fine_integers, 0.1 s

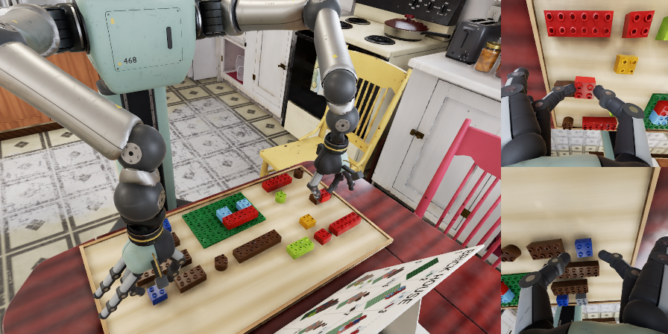R 647 -199 824, 0 -1 -100, -1 -100 1, 43, tips 0 -32 145, 23 102 130, 0 30 147, -23 102 130. L 614 298 831, 0 2 -100, -4 -100 -2, 25, tips 0 22 144, 23 -87 141, 0 -20 146, -23 -90 139. Base. Camera 1050 -279 1411, -65 47 -60, 55 83 7
64658,-19948,82396,31364,-96,-36,4346,0,-3161,14469,2303,10191,12986,0,2956,14683,-2303,10193,12985,61366,29847,83104,-31252,613,-19,2487,0,2232,14411,2303,-8650,14080,0,-2025,14585,-2303,-8985,13938,0,0,0

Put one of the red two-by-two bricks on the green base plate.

64678,-19935,82381,31367,-96,-30,4352,0,-3175,14474,2303,10341,12925,0,2871,14652,-2303,10342,12924,58245,25230,84152,-31258,348,-21,993,0,-181,13382,2303,-8084,14369,0,1533,12782,-2303,-8723,14114,1,12,4
